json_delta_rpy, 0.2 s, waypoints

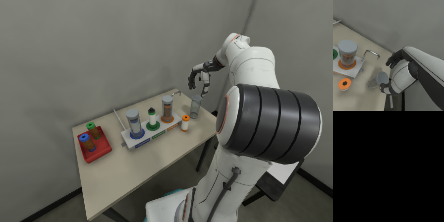R 574 -216 211, -1 1 -100, 98 18 -1, 75, tips 21 18 176, 34 114 178, 9 115 178, -14 57 93, -30 56 85. Camera 21 132 609, 72 -21 -67, -28 -96 0

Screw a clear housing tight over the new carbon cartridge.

{"arm": {"position": {"x": 0.0, "y": -6.6, "z": -8.7}, "rotation": {"roll": -0.5, "pitch": 0.0, "yaw": -0.2}, "thumb": {"thumb_x": 0.0, "thumb_y": -0.2, "thumb_z": 0.0}, "index": {"index_x": 0.0, "index_y": 0.2, "index_z": 0.0}, "middle": {"middle_x": 0.0, "middle_y": 0.1, "middle_z": 0.0}, "ring": {"ring_x": -0.2, "ring_y": 0.2, "ring_z": 0.2}, "little": {"little_x": 0.3, "little_y": 0.2, "little_z": -0.8}}}
